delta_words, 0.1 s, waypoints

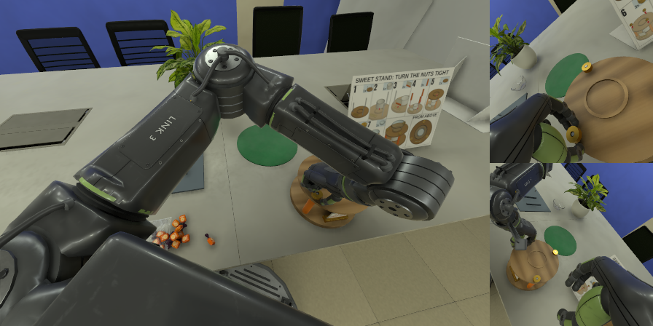R 435 164 192, 1 100 -3, -63 2 77, 36, tips 15 21 125, 23 72 125, 6 73 125, -10 40 66, -22 39 60. L 191 378 210, 0 100 -2, 27 -2 -96, 28, tips 15 -25 124, 24 -67 126, 6 -68 125, -10 -40 66, -21 -39 59. Base. Head 20 50. Camera 508, 0 77 64, 100 0 0

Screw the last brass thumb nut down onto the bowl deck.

R right 0 tipaway 0 open 1t500500500i500500500m500500500r500500499l500500500 L left 1 away 1 cw 12 close 8t500494500i500504499m500503500l500500499 B500500500 E500498
